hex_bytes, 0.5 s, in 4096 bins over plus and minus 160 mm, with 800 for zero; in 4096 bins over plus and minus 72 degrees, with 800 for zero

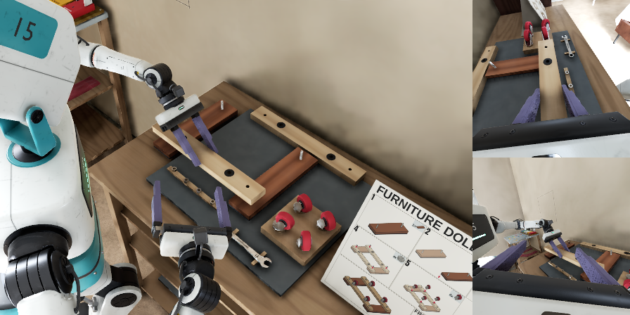R -100 822 675, -15 7 99, 95 29 13, 128. L -81 987 940, 50 71 -50, -71 0 -71, 55. Base. Camera 1076, 1 73 69, 100 -1 0

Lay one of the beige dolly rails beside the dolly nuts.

8008008008008008000007B67FE84E800800800A19800800800
